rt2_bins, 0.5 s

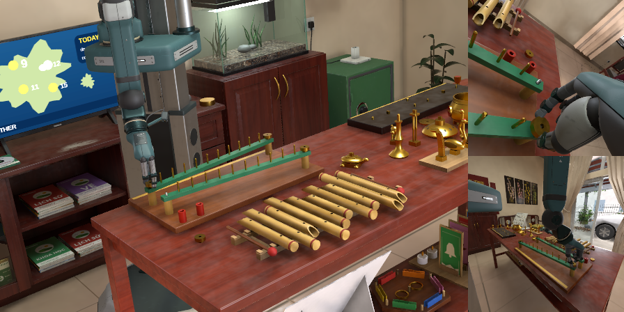R 438 240 870, 0 0 -100, 86 50 0, 5, tips 3 34 124, 23 63 125, 6 44 70. Base. Camera 1891 1069 1551, -87 -34 -36, -33 94 -10

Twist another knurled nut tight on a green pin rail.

0 128 128 128 128 128 128 254 129 122 129 125 133 130 128 128 128 128 128 128
